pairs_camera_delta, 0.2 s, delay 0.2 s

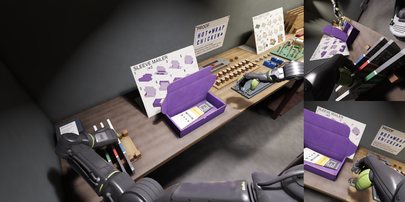R 460 -53 816, -31 71 63, -48 -69 54, 22, tips 15 28 124, 21 65 125, 4 65 126, -13 66 121, -27 68 109. L -180 192 696, -7 43 90, -86 43 -28, 5, tips 15 -36 124, 22 -56 125, 4 -57 125, -13 -57 122, -28 -54 109. Base. Camera 1495, -7 -72 -69

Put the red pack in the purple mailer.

R: position x=+0 y=+0 z=-1 grip=+1 thumb thumb_x=+0 thumb_y=+0 thumb_z=+0 index index_x=+0 index_y=+0 index_z=+0 middle middle_x=+0 middle_y=-1 middle_z=+0 ring ring_x=+0 ring_y=+0 ring_z=+0 little little_x=+0 little_y=-1 little_z=+0 | L: position x=-4 y=-50 z=-48 rotation rx=-0.2 ry=-0.3 rz=-0.1 grip=-5 thumb thumb_x=+2 thumb_y=-17 thumb_z=-6 index index_x=-1 index_y=+9 index_z=-3 middle middle_x=+0 middle_y=+3 middle_z=-1 ring ring_x=+0 ring_y=+4 ring_z=-2 little little_x=+0 little_y=+0 little_z=+0 | base forward=+0 left=+0 turn_left=+0.0
